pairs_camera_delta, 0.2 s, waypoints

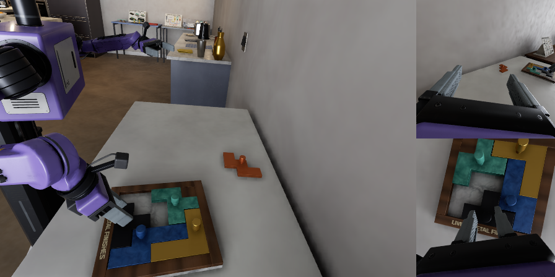R -199 170 503, 31 65 70, 55 47 -69, 38. L -210 -422 1044, 80 42 -43, -60 49 -63, 94. Base. Camera 482, 9 -85 -51

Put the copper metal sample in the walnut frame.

R: position x=+35 y=-36 z=+11 rotation rx=+0.1 ry=-0.1 rz=+0.1 | L: position x=+0 y=+0 z=+0 | base forward=+1 left=+0 turn_left=+0.0
